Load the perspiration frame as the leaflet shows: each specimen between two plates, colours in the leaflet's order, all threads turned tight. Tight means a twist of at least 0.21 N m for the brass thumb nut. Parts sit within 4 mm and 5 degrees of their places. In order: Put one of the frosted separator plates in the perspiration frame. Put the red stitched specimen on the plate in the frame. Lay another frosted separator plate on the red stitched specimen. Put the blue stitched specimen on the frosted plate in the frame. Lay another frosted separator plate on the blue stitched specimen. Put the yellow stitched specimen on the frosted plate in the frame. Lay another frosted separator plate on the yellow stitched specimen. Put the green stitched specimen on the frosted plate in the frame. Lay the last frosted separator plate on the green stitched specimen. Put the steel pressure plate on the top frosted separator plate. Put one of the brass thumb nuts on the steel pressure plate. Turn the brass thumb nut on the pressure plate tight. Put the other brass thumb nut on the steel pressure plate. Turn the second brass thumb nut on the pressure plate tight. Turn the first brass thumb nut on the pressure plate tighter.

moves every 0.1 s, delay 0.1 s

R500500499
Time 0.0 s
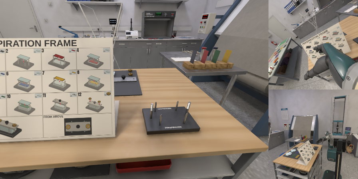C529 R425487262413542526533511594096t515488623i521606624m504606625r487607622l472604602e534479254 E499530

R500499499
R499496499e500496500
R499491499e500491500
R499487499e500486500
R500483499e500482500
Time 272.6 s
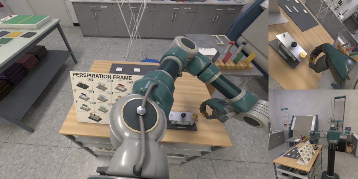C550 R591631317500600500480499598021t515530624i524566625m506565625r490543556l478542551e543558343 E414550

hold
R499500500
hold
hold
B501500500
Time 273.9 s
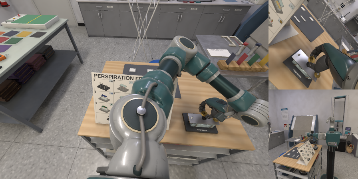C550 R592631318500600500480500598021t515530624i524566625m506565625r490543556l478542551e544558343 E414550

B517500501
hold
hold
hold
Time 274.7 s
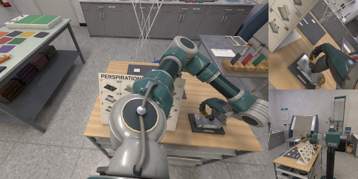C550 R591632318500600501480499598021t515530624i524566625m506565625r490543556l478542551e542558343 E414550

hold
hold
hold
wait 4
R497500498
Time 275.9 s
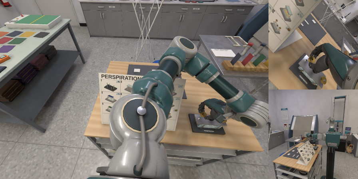C550 R589632318500600501480499598021t515530624i524566625m506565625r490543556l478542551e542559343 E414550

R494501496500500501500
R494502496
R495502496
R496502497
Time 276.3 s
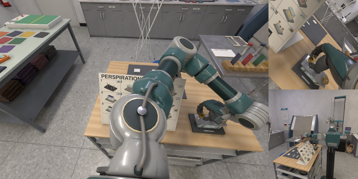C550 R587633316499600500480499598021t515530624i524566625m506565625r490543556l478542551e542559343 E414550

R497502498
R498503499
R498503499
R499503499
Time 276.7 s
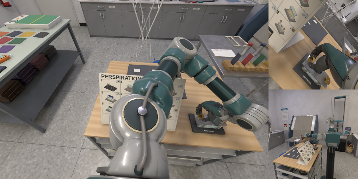C550 R587635316499600500480499598021t515530624i524566625m506565625r490543556l478542551e542559343 E414550

R499503499
R499504499t504526490i497484494
R499504499
R499505499
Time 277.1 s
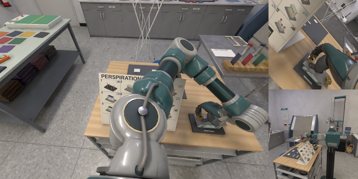C550 R587636316499600500480499598021t515530624i523566625m506565625r490543556l478542551e542560343 E414550

R499505499t504527489
hold
Rt504529488i498483494m500488495
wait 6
R499499499500500499500
R499499499500502499500
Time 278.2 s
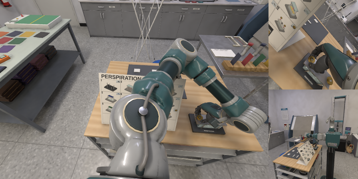C550 R587638316499600501480499598021t516530624i523566625m506565625r490543556l478542551e543560343 E414550

R499499499500511499500
R499499499500522499500
R499499500500528500500
R499500500500527500500t502522492i498487496m500491497
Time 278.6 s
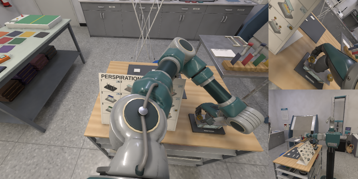C550 R587638316500600500496500600021t516530624i523566625m506565625r490543556l478542551e540560344 E414550

R499500499501517500500t501508498i499496499m500497499
Rt500499500i500501500m500501500
R500500499500501500500i500502500m500501500
Rt501499500i500502500m500502500
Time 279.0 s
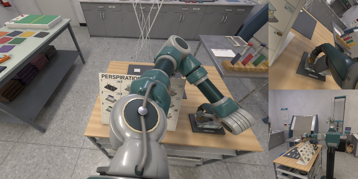C550 R587638316500600501521499598024t515527624i524567625m507566625r490543556l478542551e538559346 E414550

Rt500499500i500502500m500502500
Rt500494500i500506500m500506500r500499501l500499501
Rt500487500i500511500m500511500r501497503l500500503
Rt500485500i500512500m500512500r500498506l501498505
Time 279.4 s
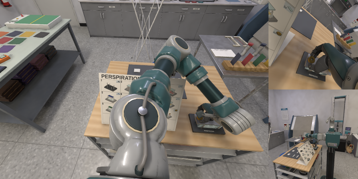C550 R587638316500600500521500598029t515526624i524570625m507569625r490542556l478542551e537559346 E414550

Rt500490500i500508500m500509500r500499504l501499503
Rt500496500i500503500r500500503l501498505
Rr500500502
Rr500500502
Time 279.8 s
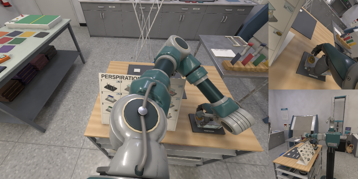C550 R587638316500600500521500598054t515512624i524581625m507581625r490540561l479540556e537559346 E414550

R498499499r500500502l500500502
R498499498r500500502
R498499496r500500502
R498499494r500500502
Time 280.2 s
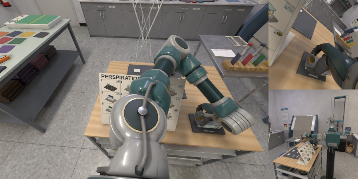C550 R587638316500600500521500598054t515512624i524581625m507581625r490540564l478539559e537559346 E414550

R498499494
R498499494
R498499494
R499499494
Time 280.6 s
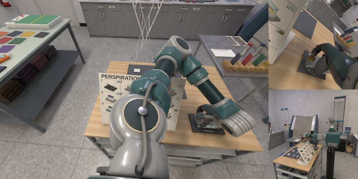C550 R586638314500600500521500598054t515512624i524581625m507581625r490540566l478539560e538559345 E414550

R505500492
R511500490
R513500487
R511499485
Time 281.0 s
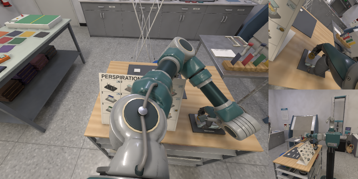C550 R589638311500600501521499598056t515512624i524586625m507581625r490540566l478539560e543560342 E414550

R503499484i499493500
R494499484i499492500
R485500490i500493500
R480500495i501493500
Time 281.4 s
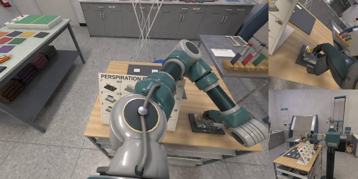C550 R590638305500600501522499598055t515512624i522583625m507581625r490540566l478539560e545561341 E414550

R477501500i502495500
R476501505
R479502509500499500500i503505501
R480502512i503505501m502507502
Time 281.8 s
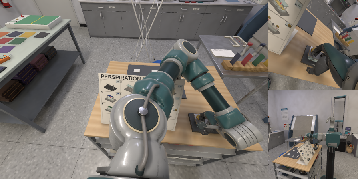C550 R583637305501600500523499597048t515512624i522576625m504574623r490540566l478539560e541561344 E414550

R485503515i501504500m502512503
R494503518i500503500m502516504
R505503515m502518504
R514502510m501518503
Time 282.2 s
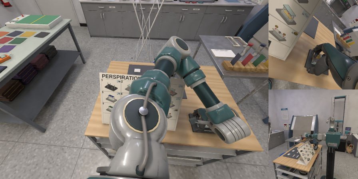C550 R579637310500600501522499598049t515512624i524580625m507573623r490540566l478539560e538560347 E414550

R517500502m500508501
R517499497m499497500
R516499495m499492499
R516499494m499492499
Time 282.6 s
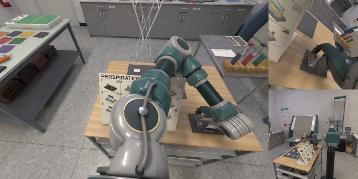C550 R586638312500600501521499598059t515512624i525583626m507588627r490540566l478539560e540560344 E414550

R514499490m499496499
R511499486i498495499
R502499484i499493499
R493499485i499493500
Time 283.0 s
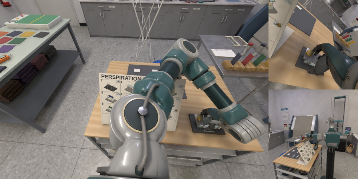C550 R591638308500600500522500598056t515512624i523584625m506582625r490540566l478539560e545561341 E414550

R485500490i500495500
R481500496i501497500
R477501500
R476501505i504502501
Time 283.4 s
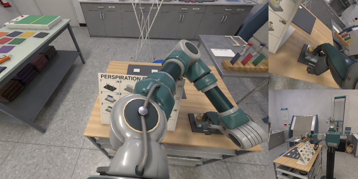C550 R587638304501600500523500597052t515512624i520577625m506582625r490540566l478539560e544561341 E414550

R479502508i503506501
R480502512i502506501
R485503516m502510502
R493504519i500502500m502515503
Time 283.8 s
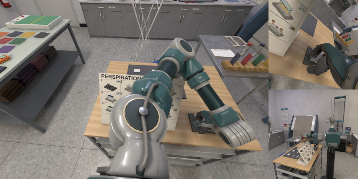C550 R580637307501600500523499597048t515512624i524580626m505570622r490540566l478539560e538560346 E414550

R504504516m502518504
R513503512m502521504
R519502504m500516502
R518499497m499502500
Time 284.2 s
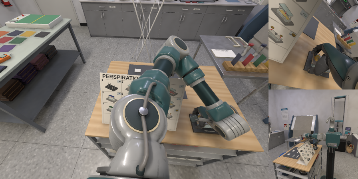C550 R582638312500600500521500598058t515512624i524581625m508588626r490540566l478539560e538560345 E414550

R516498494m499494500
R515498494i499499500m499491499
R514499490
R512500486i498494500
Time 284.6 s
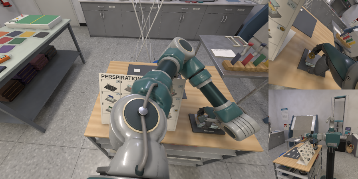C550 R589638310500600500521500598058t515512624i525586625m507583626r490540566l478539560e543560342 E414550

R503500484i498493500
R493499485i499493499
R485499490
R482500496i501497500
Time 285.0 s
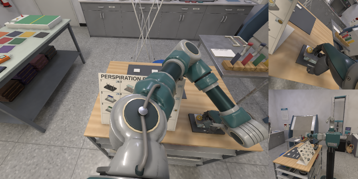C550 R590638305501600500522500598054t515512624i521581625m506582625r490540566l478539560e545561341 E414550

R478501501i502499500
R478501505
R479502508i503507501
R480502512i503507501
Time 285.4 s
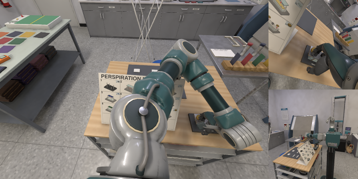C550 R583638305501600500523500597048t515512624i522576625m504575624r490540566l478539560e542561344 E414550

R484503516i502505501m502510503
R493503519i500502500m502514504
R504503516i499500500m502517504
R514503511m501519504
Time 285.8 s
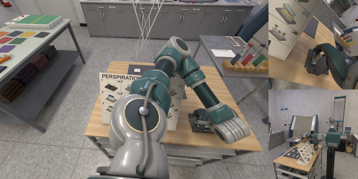C550 R579638311501600501522499598051t515512624i524582626m507575624r490540566l478539560e537560347 E414550

R518501503m500511501
R516499497m499502500
R509498497m499494499
Rm499492499
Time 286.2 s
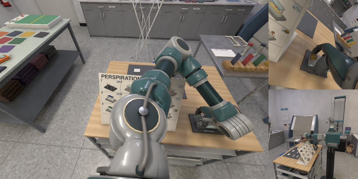C550 R585639312500600500522500598059t515512624i524582626m507590627r490540566l478539560e539560345 E414550

Ri499497500
Rm500496499
R501500498m500496499
R507500496i499497499
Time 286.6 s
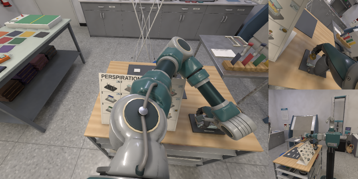C550 R586638312500600500521500598057t515512624i524583626m507584626r490540566l478539560e540560344 E414550

R514500493i499496499m500496499
R516499489
R512499485i499493500m500501500
R502499484i499492500
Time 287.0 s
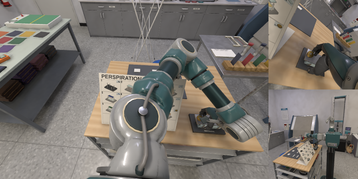C550 R591639309500600500522500598055t515512624i523583625m506580625r490540566l478539560e545561341 E414550

R493500485
R486500491i501500500
R482500496
R479501501i502503500
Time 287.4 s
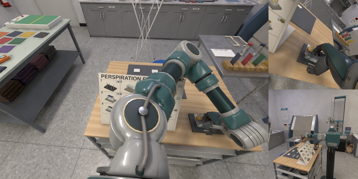C550 R589638304501600500522500598052t515512624i522576625m507581625r490540566l478539560e545561341 E414550

R478501505i503506501
R480502509i503509501
R480502512i503509501
R485503516i501507500m502509502
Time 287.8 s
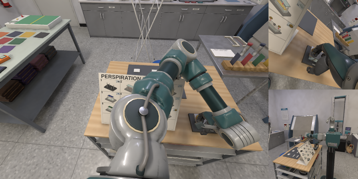C550 R582638306501600500523499597049t515512624i524580625m505572623r490540566l478539560e540561345 E414550

R492504518i499501500m502514504
R503504516i499498500m502518505
R513504512i499497500m501522505
R521503506m501523505
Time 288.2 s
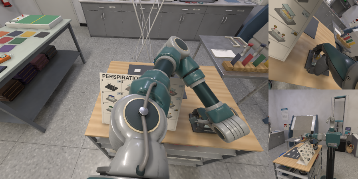C550 R581638311501600501522499598051t515512624i524583625m508573623r490540566l478539560e538560347 E414550

R523502499m499513501
R518499494m498498500
R515499492m498491499
R513499490m499490499
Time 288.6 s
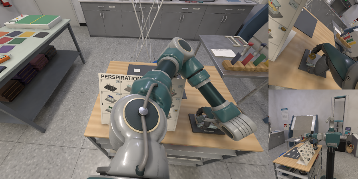C550 R588639311500600501521499598061t515512624i525586625m507590627r490540566l478539560e542561343 E414550

R511499486i498494500m500494499
R503499484i498492500
R494499485i499493500
R486500491
